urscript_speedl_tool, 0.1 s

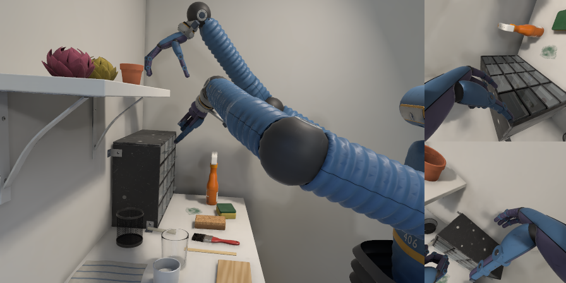R -164 -76 1130, 0 100 0, -100 0 2, 116, tips 15 -27 139, 23 111 142, 6 111 142, -11 111 137. L -109 148 1062, -63 77 0, 1 0 -100, 46, tips 15 1 142, 15 -84 142, 6 -35 80, -9 -32 71. Camera 1315, 1 14 99, 100 -6 0

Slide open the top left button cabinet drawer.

speedl(in_tool([0.000, -0.001, 0.000, 0.00, 0.00, 0.00]), a=5) # right
rq_move(0) # right
set_thumb([0.000, 0.000, 0.000]) # right
set_index([0.000, 0.000, 0.000]) # right
set_middle([0.000, 0.000, 0.000]) # right
set_ring([0.000, 0.000, 0.000]) # right
speedl(in_tool([0.004, -0.010, 0.147, 0.01, -0.05, 0.03]), a=5) # left
rq_move(154) # left
set_thumb([0.000, 0.000, 0.000]) # left
set_index([0.000, 0.000, 0.000]) # left
set_middle([0.000, 0.000, 0.000]) # left
set_ring([0.000, 0.000, 0.000]) # left
